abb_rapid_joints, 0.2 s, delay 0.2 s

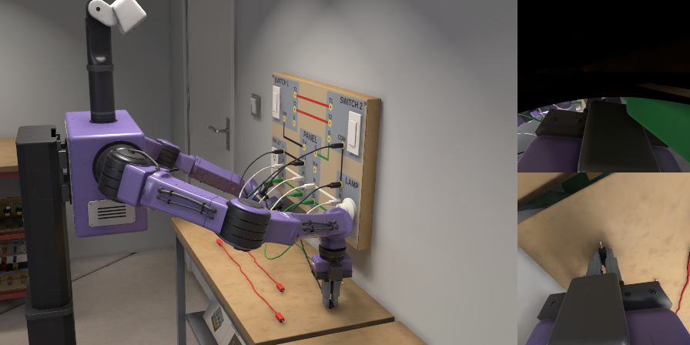R joints 73 44 90 77 54 89 -73, 571 -271 836, 1 0 -100, -99 16 -1, 12. L joints 58 41 98 48 144 62 -136, 652 237 845, 39 -83 -40, 92 32 22, 12. Torso joints 787. Camera -63 -1507 1563, 32 91 -27, 94 -33 2
T_ROB_R: MoveAbsJ [72.7,44.4,89.5,77.3,54.1,89.1,-72.7], vmax, fine, tool0;
T_ROB_R: g_MoveTo 11.8;
T_ROB_L: MoveAbsJ [57.9,41.4,97.7,47.5,144.1,61.7,-136.4], vmax, fine, tool0;
T_ROB_L: g_MoveTo 11.9;
Set_torso [787.3];

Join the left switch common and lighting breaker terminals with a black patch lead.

T_ROB_R: MoveAbsJ [73.7,44.8,89.4,78.5,54.0,90.2,-72.4], vmax, fine, tool0;
T_ROB_R: g_MoveTo 0.0;
T_ROB_L: MoveAbsJ [57.7,41.8,98.4,47.4,144.6,63.4,-137.9], vmax, fine, tool0;
T_ROB_L: g_MoveTo 0.0;
